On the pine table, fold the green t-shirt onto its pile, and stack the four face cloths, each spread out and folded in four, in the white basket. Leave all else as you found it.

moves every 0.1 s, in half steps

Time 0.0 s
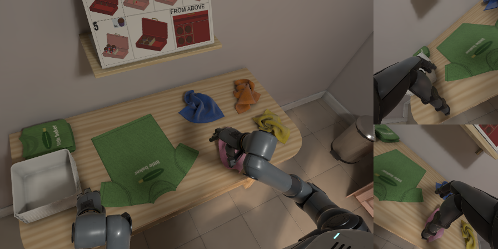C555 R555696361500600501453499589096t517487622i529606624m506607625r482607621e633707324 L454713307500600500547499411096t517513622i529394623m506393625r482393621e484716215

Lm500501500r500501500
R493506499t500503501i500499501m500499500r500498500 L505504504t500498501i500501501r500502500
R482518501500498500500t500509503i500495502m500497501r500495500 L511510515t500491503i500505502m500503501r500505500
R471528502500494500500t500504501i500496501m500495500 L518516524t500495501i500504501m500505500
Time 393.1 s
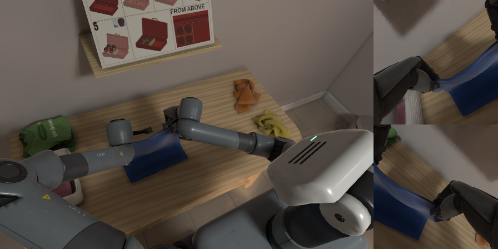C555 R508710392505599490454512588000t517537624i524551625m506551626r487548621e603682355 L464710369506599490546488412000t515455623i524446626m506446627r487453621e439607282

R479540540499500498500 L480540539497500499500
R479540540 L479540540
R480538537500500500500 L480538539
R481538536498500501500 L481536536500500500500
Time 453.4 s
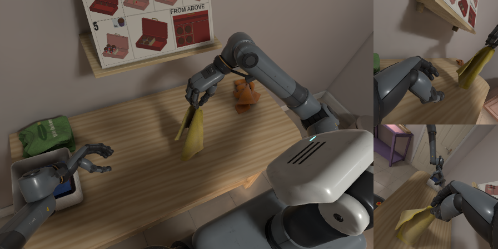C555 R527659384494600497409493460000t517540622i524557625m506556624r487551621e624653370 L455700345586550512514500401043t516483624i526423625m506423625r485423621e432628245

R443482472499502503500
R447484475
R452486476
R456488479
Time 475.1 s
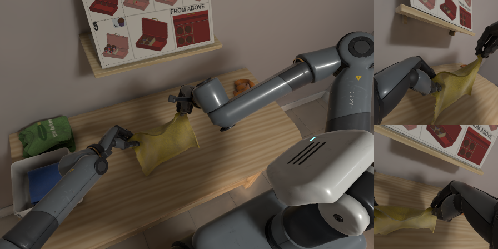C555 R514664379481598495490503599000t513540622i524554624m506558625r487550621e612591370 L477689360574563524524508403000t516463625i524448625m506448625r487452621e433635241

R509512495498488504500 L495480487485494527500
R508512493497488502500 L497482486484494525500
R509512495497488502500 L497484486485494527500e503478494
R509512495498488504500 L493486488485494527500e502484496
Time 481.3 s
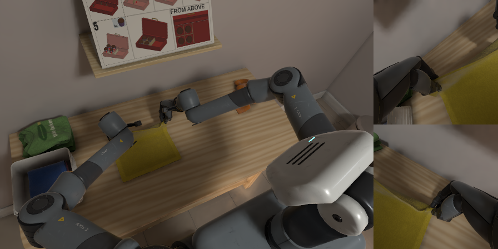C555 R498727415486597479454512588000t513540623i524554624m506558625r487550621e589629378 L452729387506599488546487412000t516463625i524448625m506448625r487452621e443651285

R481530536 L484526532
R481530536 L484528532500500500500
R482530533 L483526530
R484528532 L483524530
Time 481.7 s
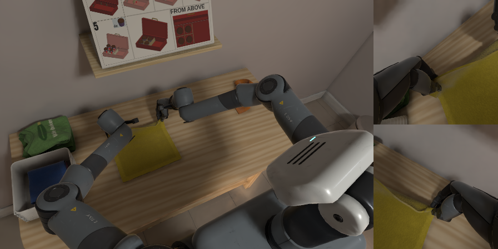C555 R494733422486597479454512588000t513540623i524554624m506558625r487550621e581635376 L448735394506599488546487412000t516463625i524448625m506448625r487452621e448654292

R484524532 L484522529
R484522529 L487522526
R484520525 L488520523500498500500
R487518521 L489516520
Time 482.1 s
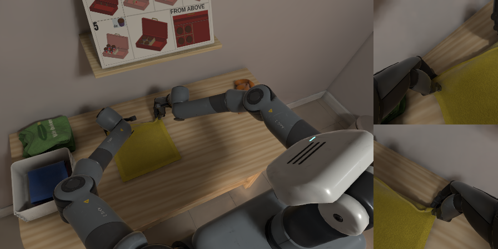C555 R491739429486597479454512588000t513540623i524554624m506558625r487550621e573643372 L445739400506599488546487412000t516463625i524448625m506448625r487452621e454657299

R488512519 L491512517500500500500
R492512514500500500500 L495510512
L497504506
hold
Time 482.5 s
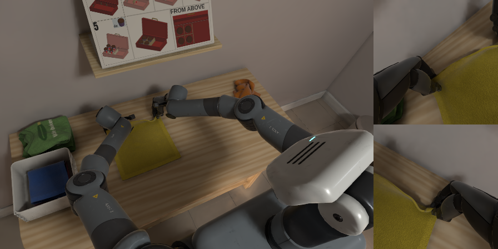C555 R489741432486597479454512588000t513540623i524554624m506558625r487550621e568649368 L444742403506599488546487412000t516463625i524448625m506448625r487452621e459658302

hold
hold
hold
hold
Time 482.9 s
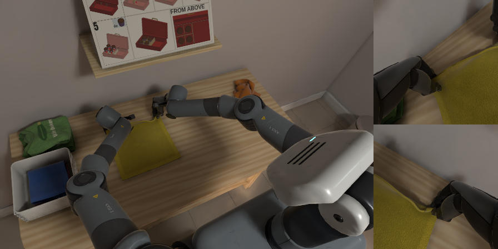C555 R489741432486597479454512588000t513540623i524554624m506558625r487550621e568649368 L444741403506599488546487412000t516463625i524448625m506448625r487452621e459658302

R501492497503500501500e505480509 L502494496501500502500
R506486494505500502500e514464520 L505488493
R509480492505500502500e524462523 L506482490504500502500
R510478485505500502500 L505478488506500503500
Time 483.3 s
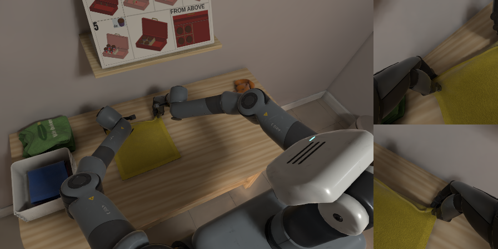C555 R490739431485597482454509588000t513540623i524554624m506558625r487550621e571643371 L444739402505599490546489412000t516463625i524448625m506448625r487452621e456657300

R509474483505500502500 L507476487508500502500
R510474481506500503500e546478520 L508474486508500502500
R510474481507500505500 L509476483506500503500
R510474481507500505500 L509476483507500505500
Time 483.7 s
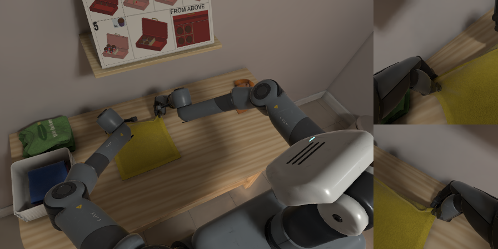C555 R492733427483598487454504589000t513540623i524554624m506558625r487550621e580638376 L446734399502600495547495412000t516463625i524448625m506448625r487452621e449656293

R510476481509498504500 L509478483509500504500e477490472
R511480478509498504500 L508482482509500504500
R512484477507500505500 L509486479509500504500
R514486476508500507500 L511488478509500504500
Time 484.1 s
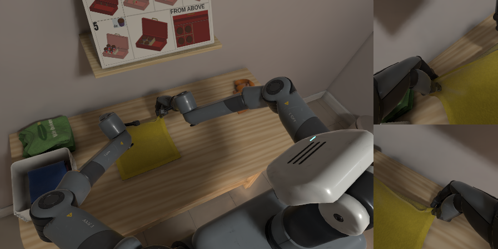C555 R494729423480598494454496589000t513540622i524554625m506558625r487550621e589637378 L448730395499600503547503412000t516463625i524448625m506448625r487452621e445655287

R515488473510500506500 L514488476510500506500
R516488471513500507500 L516486475511500507500
R515488466513498507500 L515488473513500507500
R517490465513498507500 L514490472513500507500
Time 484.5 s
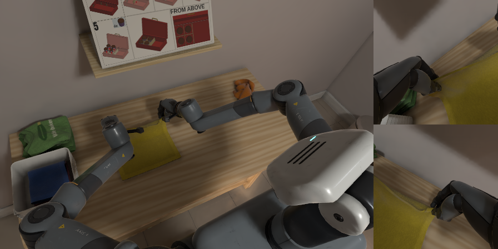C555 R497726417476597503454486588000t513540622i524554625m506558625r487550621e598640378 L451727390494599511547513412000t516463625i524448625m506448625r487452621e442656279

R518490467511500507500e536510498 L516492471513502507500
R518492467511500507500m500487494e533510497 L516494471513502507500
R517496465513500507500e532510496 L516496471513500507500
R517498465513500507500i498479490e525514495 L516498471513500507500
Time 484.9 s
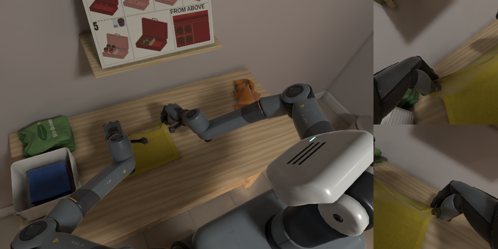C555 R501724410471595512455475586000t513540622i524555625m506558625r487550621e606642377 L454726384489597521545524414000t516463625i524448625m506448625r487452621e440659271

R518500467511500507500 L514500472511500507500
R518502467511500507500 L514504472510500506500e499508473
R516506468510498506500 L516506472512500505500e500510475
R516508468510498506500 L516510471512500505500
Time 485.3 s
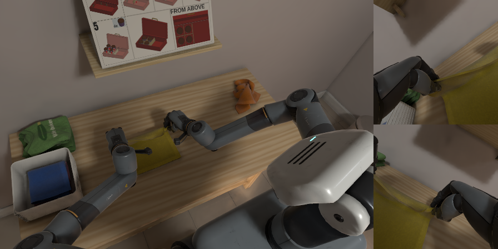C555 R505724403466592520456466583000t514540622i524555625m506558625r487550621e611646376 L457726378484594529544533417000t516462624i524448625m506448625r487452621e440661265

R518510467510500506500 L514510472510500506500
R518510467510500506500 L512510473511500507500
R516512468510500506500t508534482e509518492 L515512473510500506500
R516512468510500506500e505518493 L515514473510500506500
